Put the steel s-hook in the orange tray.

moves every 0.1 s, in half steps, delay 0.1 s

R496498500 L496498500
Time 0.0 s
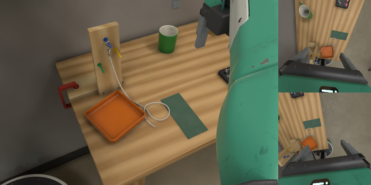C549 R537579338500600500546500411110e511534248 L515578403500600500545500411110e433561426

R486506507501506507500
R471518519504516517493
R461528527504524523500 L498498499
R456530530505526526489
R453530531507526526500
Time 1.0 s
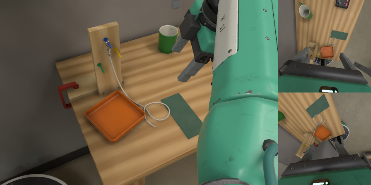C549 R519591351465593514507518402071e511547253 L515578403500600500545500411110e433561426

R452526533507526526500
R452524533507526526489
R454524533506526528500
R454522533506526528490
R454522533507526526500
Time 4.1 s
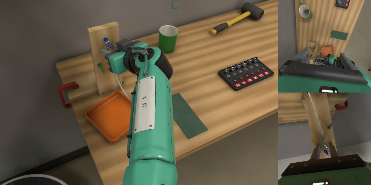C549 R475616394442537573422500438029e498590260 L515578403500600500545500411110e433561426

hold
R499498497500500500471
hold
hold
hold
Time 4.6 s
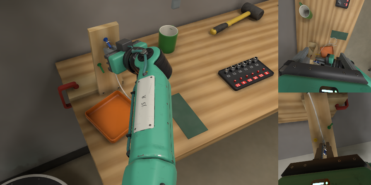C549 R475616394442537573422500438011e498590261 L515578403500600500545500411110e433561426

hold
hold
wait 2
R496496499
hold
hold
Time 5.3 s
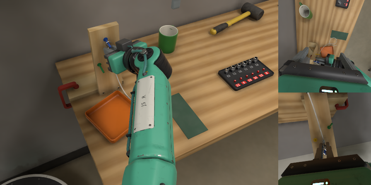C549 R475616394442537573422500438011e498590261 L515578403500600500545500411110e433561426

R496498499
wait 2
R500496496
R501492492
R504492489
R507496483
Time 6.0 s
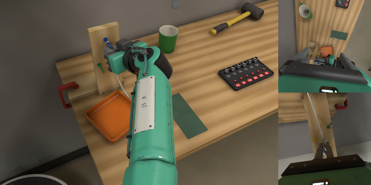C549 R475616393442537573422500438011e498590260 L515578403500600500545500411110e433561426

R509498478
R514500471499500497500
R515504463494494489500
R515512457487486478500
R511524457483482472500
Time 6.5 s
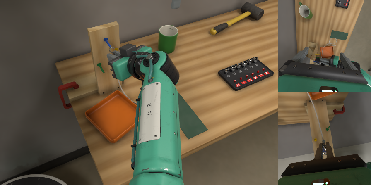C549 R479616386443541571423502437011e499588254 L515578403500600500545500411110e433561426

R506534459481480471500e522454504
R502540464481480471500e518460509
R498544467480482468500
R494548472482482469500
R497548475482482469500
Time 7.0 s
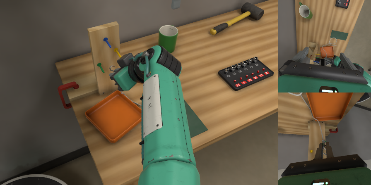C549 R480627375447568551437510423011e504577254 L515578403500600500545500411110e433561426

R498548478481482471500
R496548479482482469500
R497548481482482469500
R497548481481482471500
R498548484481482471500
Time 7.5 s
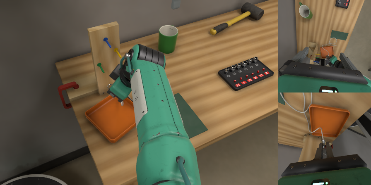C549 R480640370462587530455511412011e506572261 L515578403500600500545500411110e433561426

R500548485482482469500
R501546487482482469500
R501546487484482470500
R502546486484482470500
R503546486482482469500
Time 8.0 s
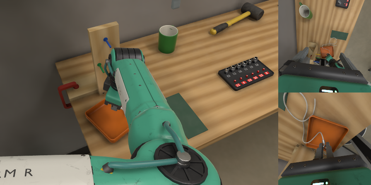C549 R481652367481597513471507405011e506569272 L515578403500600500545500411110e433561426

R504546491484484474500
R500546494490488483500
R500540496496494490500
R500528496
R497514497
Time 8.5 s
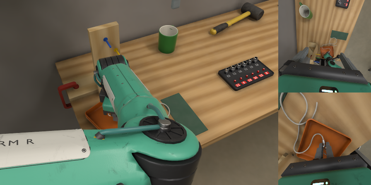C549 R482665365500600500483500401011e503571282 L515578403500600500545500411110e433561426

R497504497
hold
hold
hold
hold
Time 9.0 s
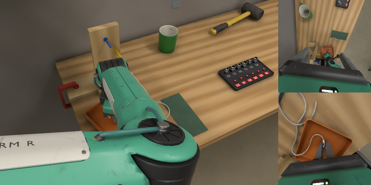C549 R482667364500600500483500401011e502572282 L515578403500600500545500411110e433561426

hold
hold
R498498499498500499525
hold
R498498499500500500500
hold
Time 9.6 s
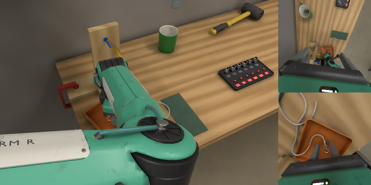C549 R482667364501600500483500401034e502572283 L515578403500600500545500411110e433561426

R499488497
R500468496
R503446488
R507430477e520454476
R512422464
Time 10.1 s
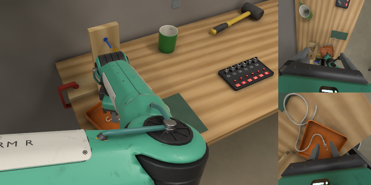C549 R482659363500600500483500401036e504568281 L515578403500600500545500411110e433561426

R516420450
R518426445
R518436445
R516452450
R513466462
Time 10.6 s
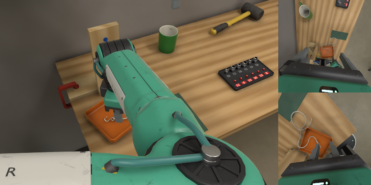C549 R487640350501600500483500401036e510555266 L515578403500600500545500411110e433561426

R508478475
hold
R499496497
hold
hold
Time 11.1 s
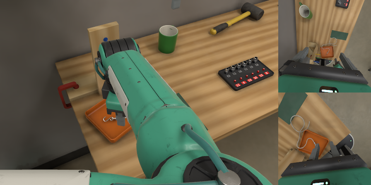C549 R488637345500600500483500401036e511552260 L515578403500600500545500411110e433561426

hold
hold
hold
hold
hold
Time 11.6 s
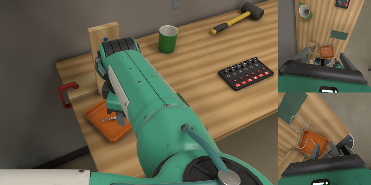C549 R489637345500600500483500401036e511552260 L515578403500600500545500411110e433561426

hold
hold
hold
hold
hold
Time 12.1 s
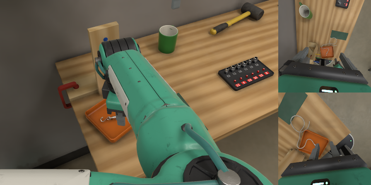C549 R489637346500600500483500401036e511552260 L515578403500600500545500411110e433561426

hold
hold
hold
hold
hold
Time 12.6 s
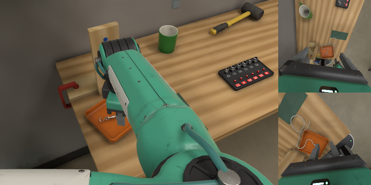C549 R489637346500600500483500401036e511552260 L515578403500600500545500411110e433561426

hold
hold
hold
hold
hold
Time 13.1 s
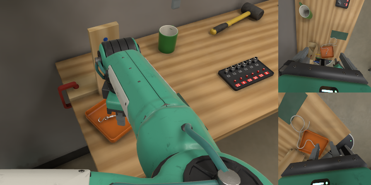C549 R489637346500600500483500401036e511552260 L515578403500600500545500411110e433561426

hold
hold
hold
hold
hold
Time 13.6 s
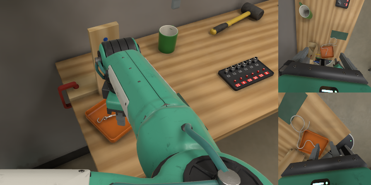C549 R489637346500600500483500401036e511552260 L515578403500600500545500411110e433561426

hold
hold
hold
hold
hold
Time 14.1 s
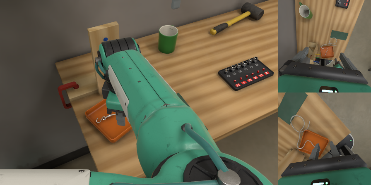C549 R489637346500600500483500401036e511552260 L515578403500600500545500411110e433561426

hold
hold
hold
hold
hold
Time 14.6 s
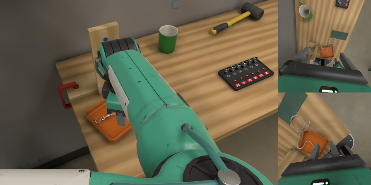C549 R489637346500600500483500401036e511552260 L515578403500600500545500411110e433561426

hold
hold
hold
hold
hold
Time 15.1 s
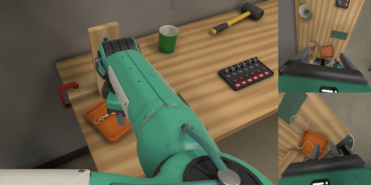C549 R489637346500600500483500401036e511552260 L515578403500600500545500411110e433561426

hold
hold
hold
hold
hold
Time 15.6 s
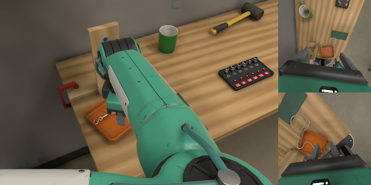C549 R489637346500600500483500401036e511552260 L515578403500600500545500411110e433561426

hold
hold
hold
hold
hold
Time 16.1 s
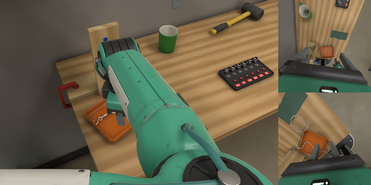C549 R489637346500600500483500401036e511552260 L515578403500600500545500411110e433561426

hold
hold
hold
hold
hold
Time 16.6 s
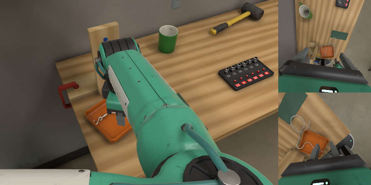C549 R489637346500600500483500401036e511552260 L515578403500600500545500411110e433561426

hold
hold
hold
hold
hold
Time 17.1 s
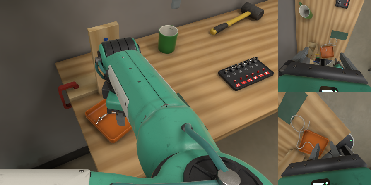C549 R489637346500600500483500401036e511552260 L515578403500600500545500411110e433561426

done
